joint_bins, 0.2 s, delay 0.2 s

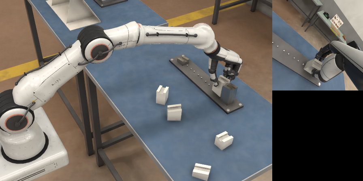R joints 8 51 53 -14 44 -20, 896 -116 90, 0 -14 -99, 100 0 0, 34, tips 21 38 176, 33 94 178, 9 94 178, -14 61 79, -31 59 72. Torso joints 537. Base. Camera -10 -939 1050, 38 65 -66, 86 -51 0

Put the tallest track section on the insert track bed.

128 129 129 129 126 129 36 127 126 129 128 130 129 128 128 128 128 128 128 128 128 128 128 128 128 128
